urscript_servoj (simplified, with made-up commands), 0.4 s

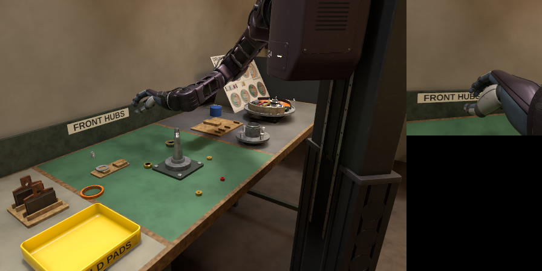R joints 9 57 -46 114 -38 -81 143, 480 -341 144, 81 -12 -57, 24 -83 50, 23, tips 13 22 105, 20 57 105, 5 57 105, -8 34 56, -18 33 50. Torso joints 788. Base. Camera 381 653 412, -13 -92 -36, -99 14 0
servoj([0.1589, 0.9929, -0.8043, 1.9876, -0.6657, -1.4137, 2.4931])
rq_move(183)
set_thumb([0.013, 0.022, 0.105])
set_index([0.020, 0.057, 0.105])
set_middle([0.005, 0.057, 0.105])
set_ring([-0.008, 0.034, 0.056])
set_little([-0.018, 0.033, 0.050])
set_torso([0.788])
set_base([0.000, 0.000, 0.0000])

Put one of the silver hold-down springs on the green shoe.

servoj([0.1949, 0.9748, -0.7548, 1.9763, -0.5118, -1.3277, 2.3432])
set_middle([0.005, 0.058, 0.105])
set_base([0.000, 0.000, 0.0013])
